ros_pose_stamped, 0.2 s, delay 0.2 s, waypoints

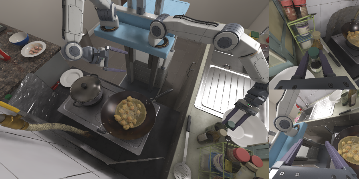R 574 100 1205, -62 54 -57, 75 22 -62, 80. L 597 691 1055, 79 -26 -56, -31 -95 0, 33. Camera 945 346 1674, -45 -23 -86, -44 90 -1
right_pose: {position: {x: 0.5743, y: 0.1002, z: 1.2049}, orientation: {x: -0.623, y: -0.629, z: 0.032, w: 0.463}}
right_gripper: {position: 0.0800}
left_pose: {position: {x: 0.5972, y: 0.6907, z: 1.0548}, orientation: {x: 0.873, y: -0.137, z: 0.463, w: 0.074}}
left_gripper: {position: 0.0329}

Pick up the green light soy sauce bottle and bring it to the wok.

left_pose: {position: {x: 0.5973, y: 0.6904, z: 1.0546}, orientation: {x: 0.872, y: -0.136, z: 0.464, w: 0.074}}
left_gripper: {position: 0.0800}
